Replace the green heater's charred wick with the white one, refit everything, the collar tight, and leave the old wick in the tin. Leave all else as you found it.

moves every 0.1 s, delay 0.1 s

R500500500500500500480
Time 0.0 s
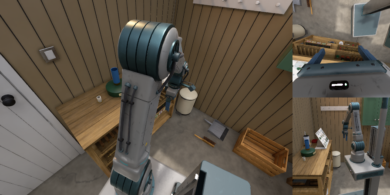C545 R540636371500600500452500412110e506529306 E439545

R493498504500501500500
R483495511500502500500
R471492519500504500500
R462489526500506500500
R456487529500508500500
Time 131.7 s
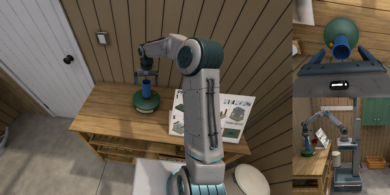C549 R505637397500600500400500493110e541547323 E506549

R508466472
R512478460
R513488454
R512494458
R509496468
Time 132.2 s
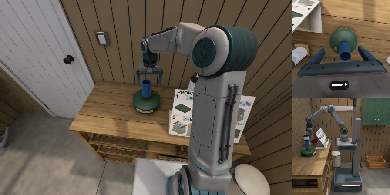C549 R509626381500600501400500493110e544536308 E506549

R506498481
hold
hold
hold
hold
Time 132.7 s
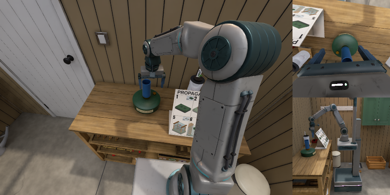C549 R511625374500600500400500493110e545532300 E506549

hold
hold
hold
hold
hold
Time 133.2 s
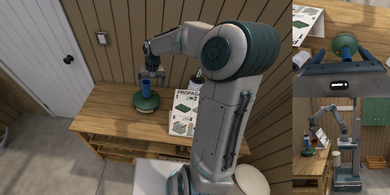C549 R511625374500600500400500493110e545532300 E506549

hold
hold
hold
hold
hold
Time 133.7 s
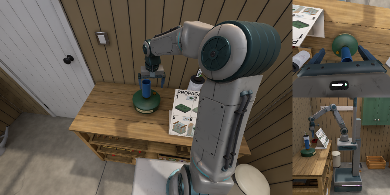C549 R511625374500600500400500493110e545532300 E506549

done
